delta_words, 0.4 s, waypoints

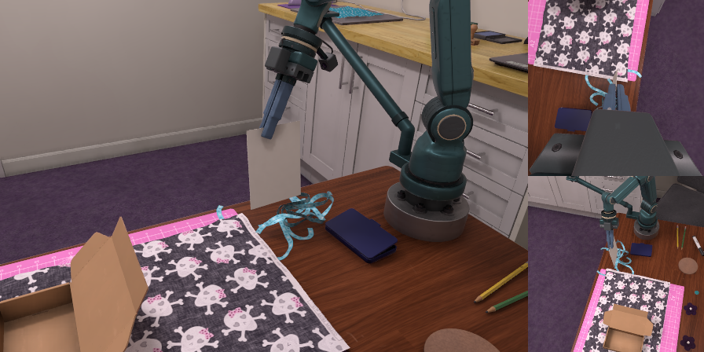R 10 290 688, -34 89 -31, -53 9 85, 2. Camera 1220, 1 48 88, 100 -2 0

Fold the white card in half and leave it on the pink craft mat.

R left 29 up 1 near 95 tipaway 4 ccw 3 tipleft 3 close 2
